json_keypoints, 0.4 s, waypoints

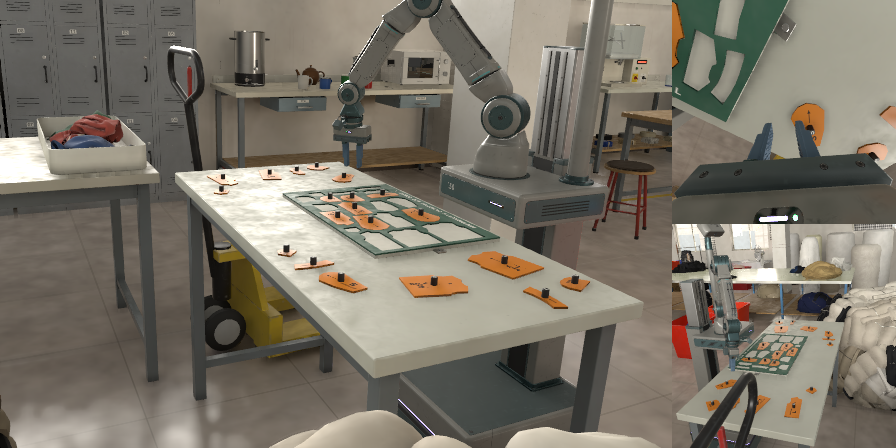R 312 -397 888, -11 -7 -99, 63 -78 -1, 32. Base. Camera 1275 1431 1329, -43 -85 -30, -90 44 4
{"arm": {"points": [325.2, -388.0, 1006.8, 295.8, -376.6, 888.2, 328.3, -416.8, 887.5]}, "base": [0.0, 0.0, 0.000]}

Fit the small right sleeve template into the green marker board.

{"arm": {"points": [322.2, -441.7, 987.8, 288.6, -447.4, 869.9, 333.9, -472.2, 869.5]}}
